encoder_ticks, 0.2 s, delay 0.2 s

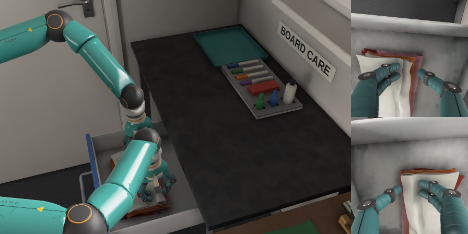R joints 105 51 -80 86 84 -77 -122, 587 -128 741, 8 1 -100, -100 -1 -8, 35, tips 0 -25 144, 12 27 146, -12 27 146. L joints 132 36 -121 79 -66 52 59, 590 61 740, 8 0 -100, 100 1 8, 35, tips 0 25 144, 12 -27 146, -12 -27 146. Torso joints 358. Base. Camera 464 -734 1622, 21 70 -68, 95 -30 -1
3243,2633,1143,3026,3000,1176,661,35,0,-25,144,12,27,146,-12,27,146,3551,2462,666,2947,1299,2641,2722,35,0,25,144,12,-27,146,-12,-27,146,358,0,0,2048

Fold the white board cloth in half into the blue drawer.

3245,2680,1113,3153,2883,1235,777,31,0,-25,145,12,24,147,-12,25,147,3606,2467,602,3067,1151,2536,2905,31,0,25,145,12,-25,147,-12,-25,147,358,0,0,2048
